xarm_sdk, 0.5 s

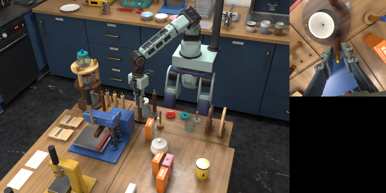R 578 -142 141, 0 0 -100, 33 94 0, 20. Base. Camera 1775 402 1172, -73 -31 -60, -37 93 -3
arm.set_servo_cartesian([577.6, -142.0, 140.9, -180.0, 0.1, 160.4])
arm.set_gripper_position(124)
base.move(0.0, 0.0, 0.0)

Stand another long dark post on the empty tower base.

arm.set_servo_cartesian([577.3, -141.0, 140.9, -180.0, 0.1, 160.4])
arm.set_gripper_position(193)
base.move(0.0, 0.2, 0.0)
